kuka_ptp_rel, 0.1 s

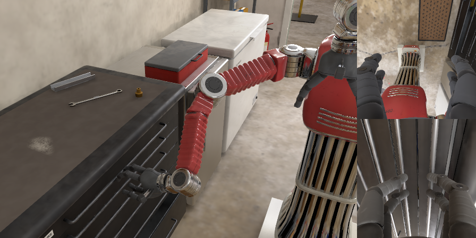R joints 93 40 -123 58 -137 89 -55, 620 -633 789, 0 -93 -36, 0 -36 93, 35, tips 18 -24 147, 18 27 147, -18 27 147, -18 -24 147. L joints 138 0 -97 69 -50 98 -20, 464 -83 1139, 0 0 -100, 0 -100 0, 126, tips 18 74 147, 18 -74 147, -18 -74 147, -18 74 147. Torso joints 321. Camera 1300 -103 1558, -77 -37 -52, -44 90 0

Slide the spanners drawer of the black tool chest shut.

R: PTP_REL {A1 0.03, A2 0.17, A3 -0.04, A4 -0.01, A5 -0.05, A6 -0.16, A7 -0.07}
R: GRIP(39.6)
R: SET_middle({middle_x 0.0, middle_y -1.1, middle_z -0.1})
